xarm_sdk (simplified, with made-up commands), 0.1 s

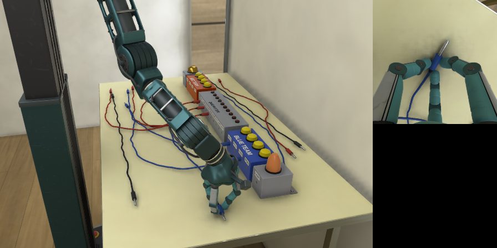R 332 -357 796, 0 0 -100, -100 9 0, 17, tips 0 -17 153, 16 9 153, -14 8 153. Base. Camera 90 -1057 1417, 19 87 -45, 98 -22 -1
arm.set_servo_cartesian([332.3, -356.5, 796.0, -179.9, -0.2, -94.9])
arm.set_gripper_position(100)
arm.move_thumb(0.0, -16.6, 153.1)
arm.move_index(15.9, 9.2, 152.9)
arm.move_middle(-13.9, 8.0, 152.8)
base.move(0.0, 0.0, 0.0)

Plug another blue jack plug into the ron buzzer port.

arm.set_servo_cartesian([332.2, -356.3, 795.5, -179.9, -0.2, -94.9])
arm.set_gripper_position(81)
arm.move_thumb(0.0, -17.0, 152.0)
arm.move_index(16.1, 9.3, 151.6)
arm.move_middle(-9.6, 5.4, 152.7)
